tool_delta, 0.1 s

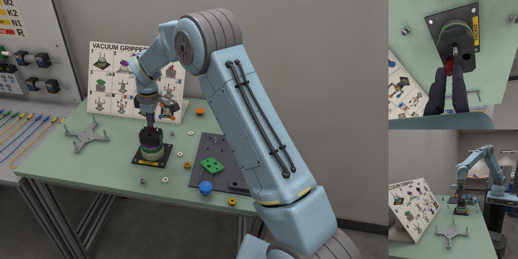R -137 511 677, -2 100 -1, -19 -1 -98, 11. Base. Camera 651, 1 62 78, 100 -2 0

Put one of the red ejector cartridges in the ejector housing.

R500500518500500500495
